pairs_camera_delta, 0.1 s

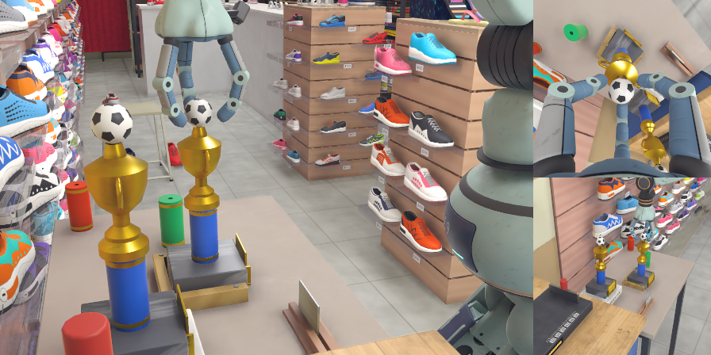R -87 -86 711, 1 94 34, 40 31 -86, 47, tips 0 -31 147, 28 16 146, -27 16 147. Base. Camera 409, 0 -94 -34

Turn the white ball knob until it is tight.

position x=+0 y=+0 z=+0 rotation rx=-0.6 ry=-25.9 rz=-9.2 grip=+1 thumb thumb_x=+0 thumb_y=+0 thumb_z=+0 index index_x=+0 index_y=+0 index_z=+0 middle middle_x=+0 middle_y=+0 middle_z=+0
